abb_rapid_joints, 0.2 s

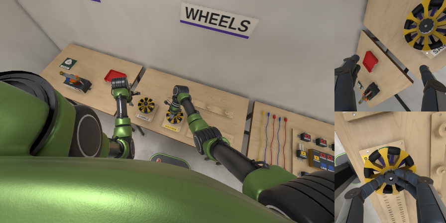R joints -32 25 53 25 -103 46, 471 69 133, 7 -2 -100, 97 -23 7, 21, tips 0 -20 144, 12 17 146, -12 19 146. L joints 24 0 101 0 -106 0, 489 406 217, 51 23 -83, -75 -34 -56, 126, tips 0 75 145, 12 -74 147, -12 -74 147. Torso joints 832. Base. Camera 92 20 1034, 39 11 -92, 27 -96 0
T_ROB_R: MoveAbsJ [-32.0,25.1,52.8,25.3,-103.5,45.9], vmax, fine, tool0;
T_ROB_R: g_MoveTo 20.6;
T_ROB_R: Set_thumb [0.0,-19.5,144.2];
T_ROB_R: Set_index [11.5,17.4,145.8];
T_ROB_R: Set_middle [-11.5,19.0,146.0];
T_ROB_L: MoveAbsJ [24.2,-0.4,100.8,0.0,-106.1,0.1], vmax, fine, tool0;
T_ROB_L: g_MoveTo 126.1;
T_ROB_L: Set_thumb [0.0,75.2,145.4];
T_ROB_L: Set_index [11.5,-74.1,146.5];
T_ROB_L: Set_middle [-11.5,-74.1,146.5];
Set_torso [832.1];
Set_base [0.0,0.0,0.0];

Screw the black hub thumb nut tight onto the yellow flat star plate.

T_ROB_R: MoveAbsJ [-30.8,22.6,56.9,30.2,-99.3,56.9], vmax, fine, tool0;
T_ROB_R: g_MoveTo 5.6;
T_ROB_R: Set_thumb [0.0,4.9,132.2];
T_ROB_R: Set_index [11.5,-1.6,137.9];
T_ROB_R: Set_middle [-11.5,-1.8,138.0];
T_ROB_L: MoveAbsJ [24.1,-0.5,100.9,0.0,-106.1,0.2], vmax, fine, tool0;
Set_base [0.0,-0.1,0.0];
